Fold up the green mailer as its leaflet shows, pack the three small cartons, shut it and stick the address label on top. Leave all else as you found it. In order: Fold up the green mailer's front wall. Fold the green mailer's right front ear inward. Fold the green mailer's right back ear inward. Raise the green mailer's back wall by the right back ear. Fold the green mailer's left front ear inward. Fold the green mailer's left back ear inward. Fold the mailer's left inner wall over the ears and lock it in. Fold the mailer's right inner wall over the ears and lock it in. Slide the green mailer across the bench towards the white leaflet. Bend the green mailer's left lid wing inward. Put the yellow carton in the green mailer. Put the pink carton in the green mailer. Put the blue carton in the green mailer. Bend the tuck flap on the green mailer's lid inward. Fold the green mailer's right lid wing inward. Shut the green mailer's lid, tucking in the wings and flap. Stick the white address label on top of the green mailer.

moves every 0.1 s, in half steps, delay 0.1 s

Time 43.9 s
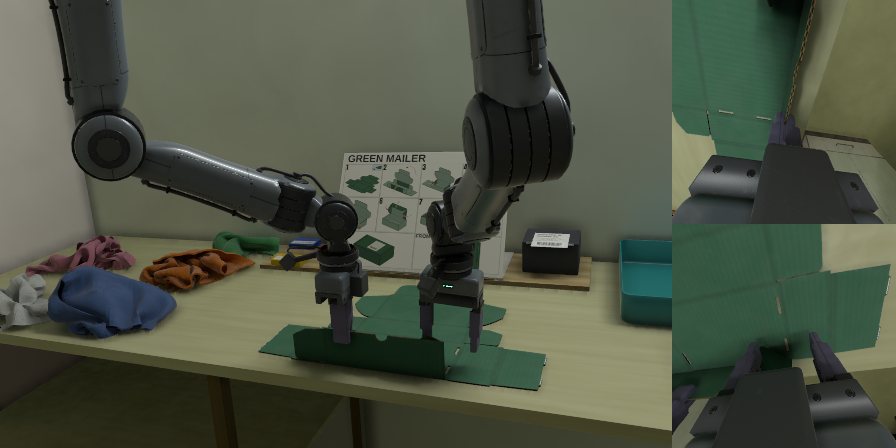C515 R541621493495600507591507460070e544523408 L494618495499600500460499408003e417524473

R566490565505500519500 L492506494494500493500
R570490555505500519500 L492504494494498493500
R558506542504498517500 L492504494494498493500
R539520536503498514500 L493504495493500491500
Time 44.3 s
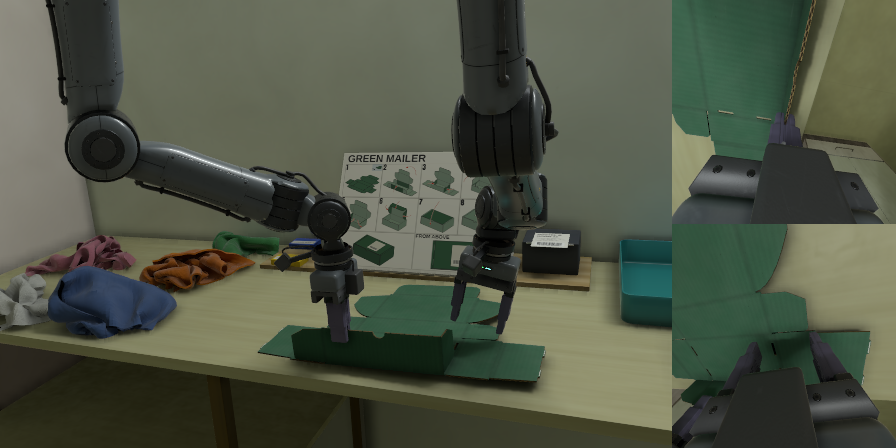C515 R553620505482598509590520461070e544524424 L493618495503600498460499408003e415524471

R517534522
R501538509
R496526498
hold
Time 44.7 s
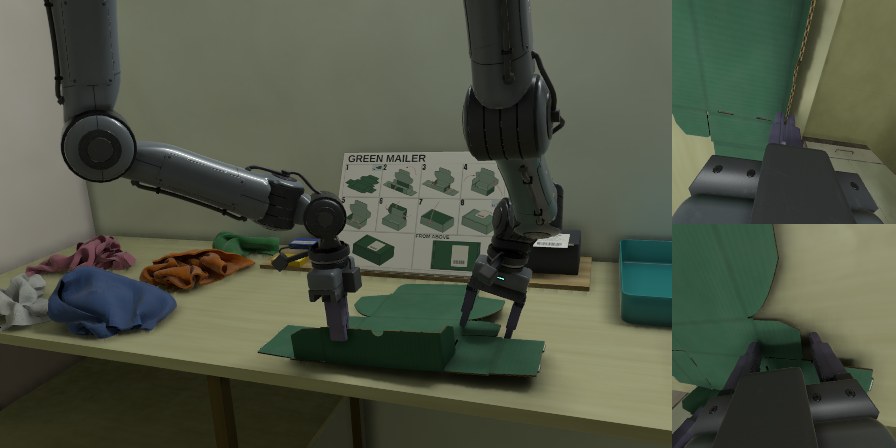C515 R558627510476596510589526462070e549522436 L493617495505600497460499408003e414524470

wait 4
R498500499
hold
L495508496
R498500499
